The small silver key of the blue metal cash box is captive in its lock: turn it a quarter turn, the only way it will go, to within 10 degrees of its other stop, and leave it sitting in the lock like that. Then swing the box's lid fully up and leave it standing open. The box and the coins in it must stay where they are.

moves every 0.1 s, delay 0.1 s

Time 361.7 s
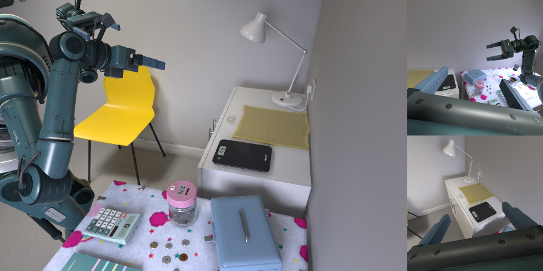C534 R461567439567542561574471439110e413606364 L415557497578515440438507422110e364617561

hold
R502506496501501501500
R504514491503502503500
R507524484505502506500
R509533477506503508500
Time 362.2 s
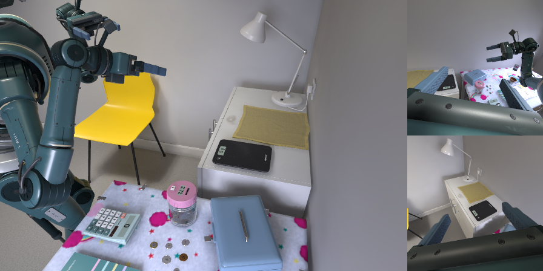C534 R462571436567542561573475437110e411610365 L415557497578515439438507422110e364617561

R511539471507504509500
R511540469508505510500
R511541467508505510500
R511541466508505510496
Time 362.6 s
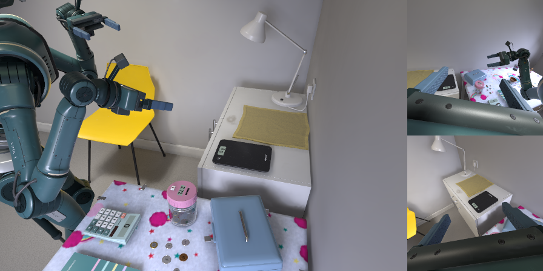C534 R467588423564545562572494430110e398627373 L415557497578515439438507422110e364617561

R511540466508505510500
R511540466508505510488
R510539466508505510500
R510539465508505511488
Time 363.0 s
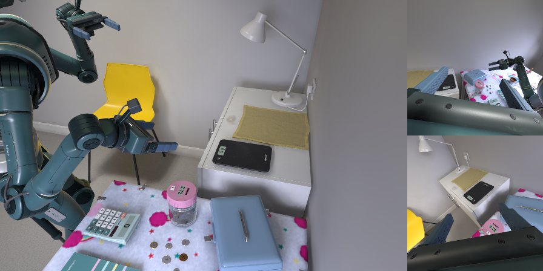C534 R472604410562546563567511426097e386634378 L415557497578515439438507422110e364617561

R510539465508505511500
R511540466508506511487
R511539467509506511500
R511540467509506511485e506499500
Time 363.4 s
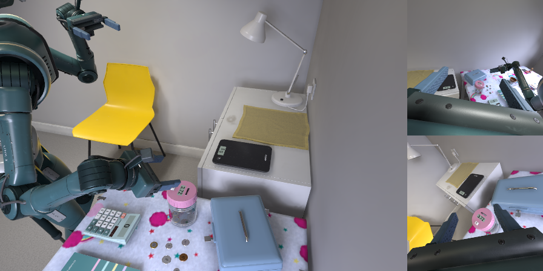C534 R477624393559548565556534424073e383635379 L415557497578515439438507422110e364617561

R511541468509506511500e510498499
R511542469510506512483e512495496
R512542472510506513500e516493494
R513542476510507514481e519492495
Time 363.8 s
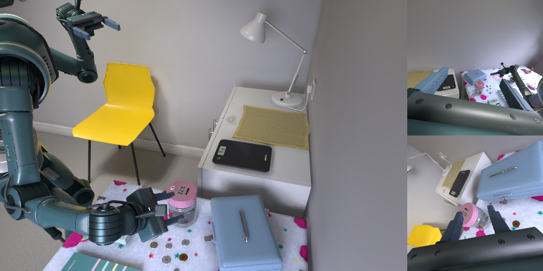C534 R482642378556548568541554427048e387633378 L415557497578515440438507422110e364617561

R513541482510507514500e521492496
R513541487511507514491e524491497
R512538494511507513500e524491500
R511534500510506512500e523492502
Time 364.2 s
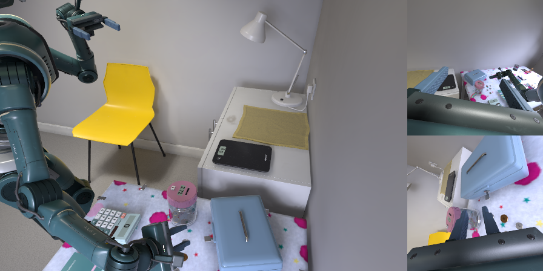C534 R488660371553547570521573435030e397629376 L415557497578515440438507422110e364617561

R509527504507505510500e520494503
R507519506505504508500
R504511505503502505500
R502504502501501502500
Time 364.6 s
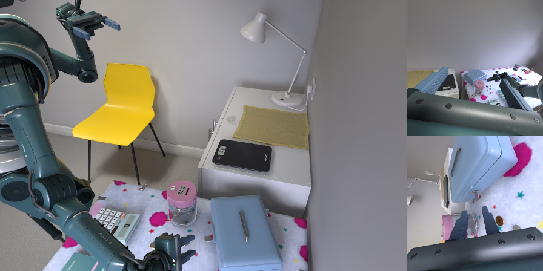C534 R492670372551547572507581442030e406626377 L415557497578515440438507422110e364617561

hold
R500500500
hold
R504504505
R511509512
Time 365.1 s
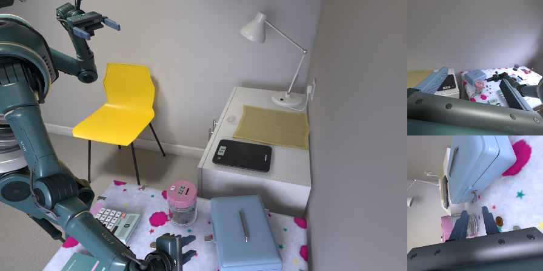C534 R492671373551547572505582443030e406626378 L415557497578515440438507422110e364617561

R516512517
R517513518
R513512516
R510509513
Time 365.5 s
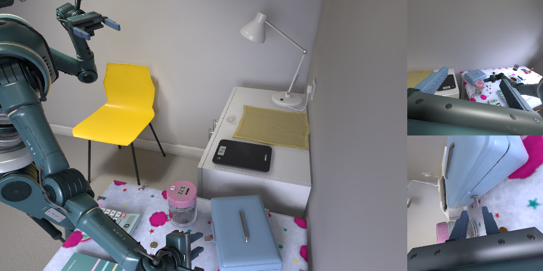C534 R498675378551547572505582443030e412625381 L415557497578515440438507422110e364617561

R508507511
R507506509
R504504507
hold
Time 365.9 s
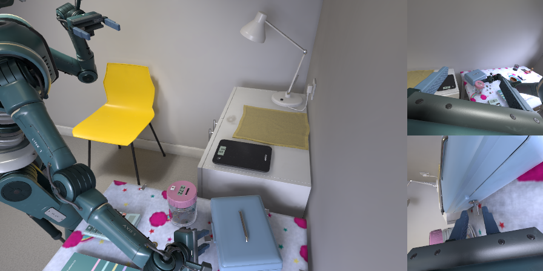C534 R502679385551547572505582443030e417624384 L415557497578515440438507422110e364617561

hold
R500500499500500500470
hold
hold
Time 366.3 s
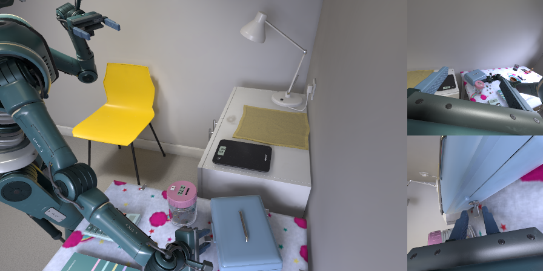C534 R503680385551547572505582443029e417624384 L415557497578515440438507422110e364617561

hold
hold
hold
hold
